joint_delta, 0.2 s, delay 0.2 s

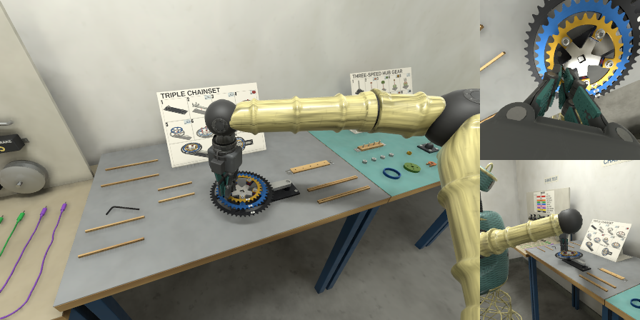R joints 107 24 83 113 -76 -85 -69, 598 70 938, 0 -1 -100, -40 -92 0, 8. Torso joints 519. Base. Camera 137 5 1383, 81 5 -59, 6 -100 0

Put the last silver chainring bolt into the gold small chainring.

R534488459489520535978492 B500500500
